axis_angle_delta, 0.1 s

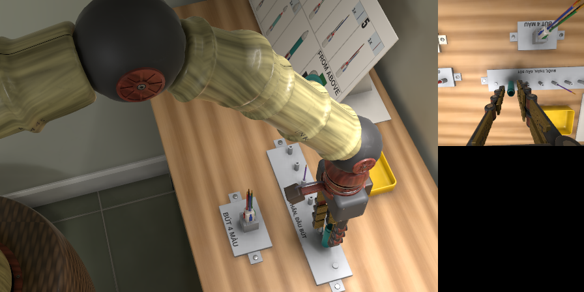R 607 183 71, -1 0 -100, -30 95 0, 30. Base. Camera 453 -320 1127, -4 54 -84, 100 2 -3

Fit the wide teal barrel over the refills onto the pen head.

position: 0.0 0.0 -0.3; gripper: 0.0
base: 0.0 0.0 0.0
